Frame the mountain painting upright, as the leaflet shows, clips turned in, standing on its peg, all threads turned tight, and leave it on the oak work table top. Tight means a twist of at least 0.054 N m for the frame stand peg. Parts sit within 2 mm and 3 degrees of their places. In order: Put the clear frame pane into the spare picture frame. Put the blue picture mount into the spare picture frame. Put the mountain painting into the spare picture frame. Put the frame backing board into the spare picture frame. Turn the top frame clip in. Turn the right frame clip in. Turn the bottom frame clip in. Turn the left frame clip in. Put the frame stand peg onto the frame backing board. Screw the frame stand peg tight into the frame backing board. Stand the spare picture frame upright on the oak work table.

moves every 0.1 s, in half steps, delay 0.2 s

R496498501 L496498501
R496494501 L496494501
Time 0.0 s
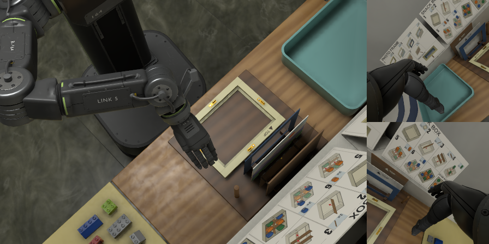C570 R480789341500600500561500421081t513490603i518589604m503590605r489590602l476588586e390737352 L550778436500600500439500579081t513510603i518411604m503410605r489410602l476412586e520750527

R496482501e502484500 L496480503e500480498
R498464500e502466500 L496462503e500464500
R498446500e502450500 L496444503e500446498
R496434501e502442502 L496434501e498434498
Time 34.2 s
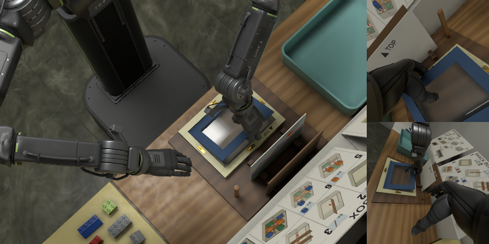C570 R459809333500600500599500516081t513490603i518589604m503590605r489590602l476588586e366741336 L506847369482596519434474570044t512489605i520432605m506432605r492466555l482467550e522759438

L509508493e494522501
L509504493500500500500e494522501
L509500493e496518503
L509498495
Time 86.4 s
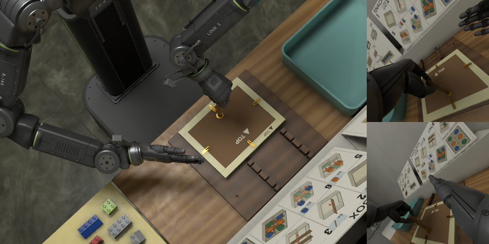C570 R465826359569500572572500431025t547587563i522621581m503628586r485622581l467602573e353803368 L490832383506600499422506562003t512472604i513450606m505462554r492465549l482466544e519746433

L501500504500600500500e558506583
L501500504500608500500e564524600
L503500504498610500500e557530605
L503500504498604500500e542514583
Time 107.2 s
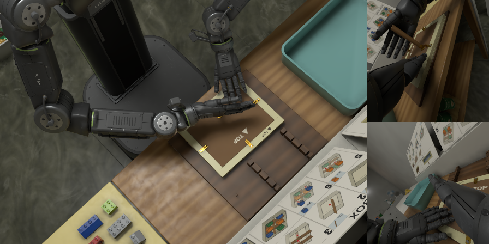C570 R495835396546505589588508454026t549586562i522621581m504629585r486619586l466604570e383815374 L496860413516599502488500599025t546413563i522379581m504371585r485378582l466397571e533775479

Rt496501500
Rt499500500i500498502m500500501r500502497 Li501503504
Rt502499501i499485511m500492507r500499500 Li501502502
Rt504498501i498464513m500471515r501485509l501492507
Rt504496503i498457506m500452511r502463510l504475513 Li501502502
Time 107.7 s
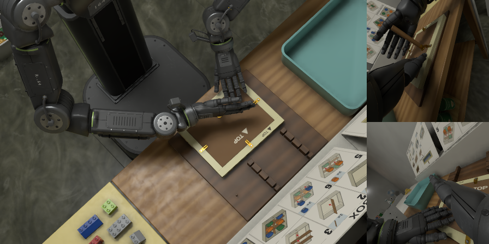C570 R495835396545505589589508455025t546587562i522620582m504629585r485619585l466605570e383815373 L496860413516599502488500599025t546413563i522380582m504371586r485378582l466397571e533775479

Rt505495504i498464497m500456501r503453502l506461508 Li501502502
Rt504496503m500472495r502463493l505465499 Li501503502
Rt501498502l503478494 Lm504519516
Rt502498501i500497498m500494497l501491496
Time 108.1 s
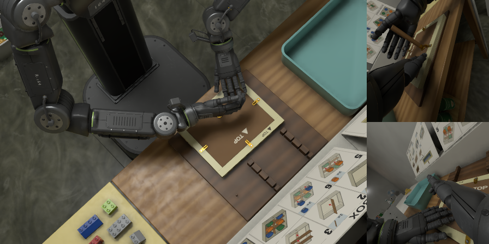C570 R495835396545505589589508455000t551584565i520576592m504584599r488584596l470581583e383815374 L496860413516599502488500599025t546413563i522379581m504371585r485378582l466397571e533775479

Rt499499501l501496498 Li501504503
Rt501499500i500488493m500486492r501488494l502489494 Li501503503
R502500500500502500500 Li500504504
R502500502i500489494m500488493r501489493l501491494 Li500503503
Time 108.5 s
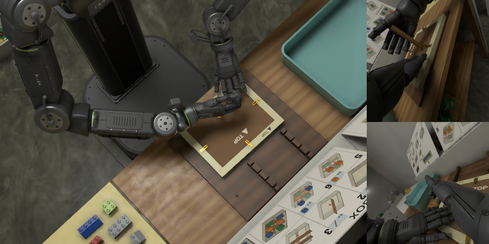C570 R495835396545505589589508455000t554581567i519568588m504571594r489566589l473559577e383815374 L496860413516599502488500599025t546413563i523380581m504371585r485378582l466397571e533775479

R502500502500502500500i500491493m500490492r500491492l501493493 Li500503504
R502500502500502500500i500492492m500491491r500492491l501494493
R502500502i500493492m500492491r500493491l501495493
R502500502500502500500i500495491m500494491r500495491l500496492
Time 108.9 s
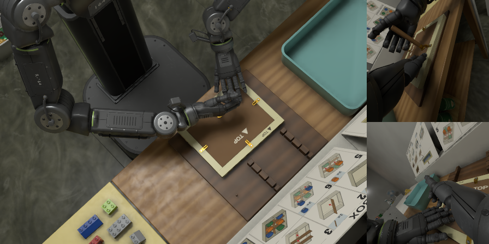C570 R495835396546505589588508454000t554580567i519555580m504556585r490552580l475547569e383815374 L496860413516599502488500599025t546413563i523380581m504371585r485378582l466397571e533775479

Ri500495491m500494490r500495491l500497492 Li500504505
R502502502500502500500i499495491m500494490r500495490l500497492 Lm504520516
Ri500495491m500494490r500495490l500497492
Ri500495491m500495490r500496490l500497492 Li501503504
